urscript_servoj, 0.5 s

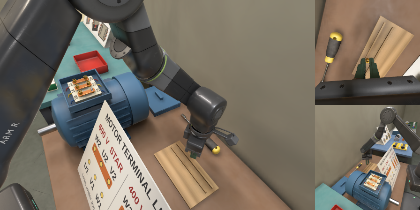R joints 8 60 77 0 43 -114, 605 -138 72, 0 0 -100, -96 -29 0, 9. Torso joints 496. Base. Camera 270 -278 629, 52 49 -70, 69 -72 1
servoj([0.1318, 1.0468, 1.3471, 0.0003, 0.7428, -1.9981])
rq_move(234)
set_torso([0.496])
set_base([0.000, 0.000, 0.0000])

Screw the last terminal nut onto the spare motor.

servoj([-0.0291, 0.7762, 1.5233, 0.0034, 0.8374, -2.2639])
rq_move(254)
